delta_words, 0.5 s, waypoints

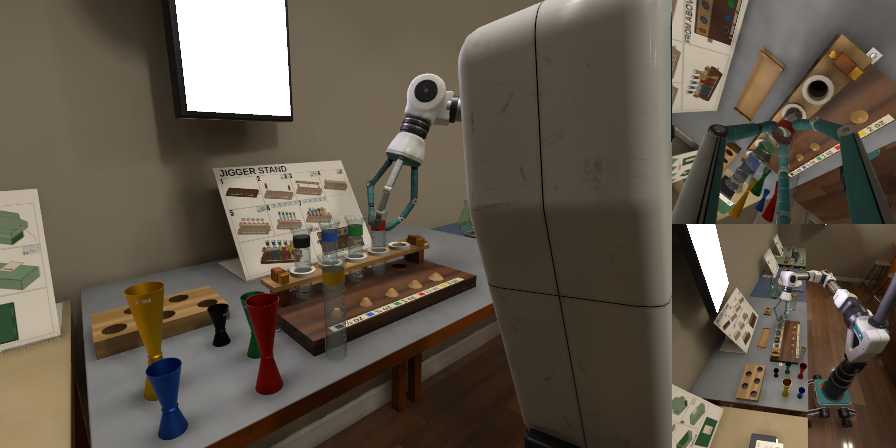R 90 169 770, -37 92 -11, 66 18 -73, 27, tips 0 -19 199, 18 10 199, -18 10 199. Base. Camera 308, -1 21 98, 100 3 0

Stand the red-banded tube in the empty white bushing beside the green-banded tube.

R left 1 open 12t500491500i506503500m494504500 B500500500
